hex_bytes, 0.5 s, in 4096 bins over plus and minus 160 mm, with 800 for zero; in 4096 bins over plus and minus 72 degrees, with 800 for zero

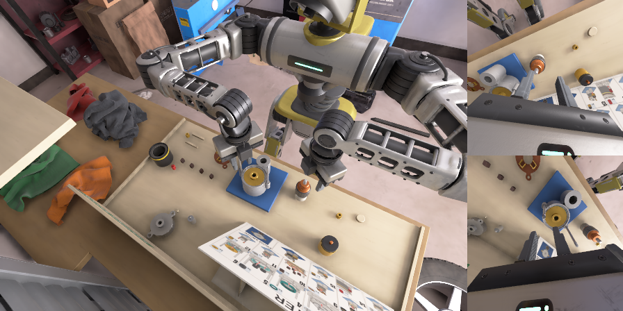R -39 549 336, 0 100 0, 91 0 42, 31. L 153 583 291, 0 100 0, 39 0 -92, 44. Base. Camera 1586, -9 83 54, 99 11 0

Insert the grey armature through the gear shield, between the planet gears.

B423F97D77FC7FA80D5DE7AE7218097F680280D999800800800
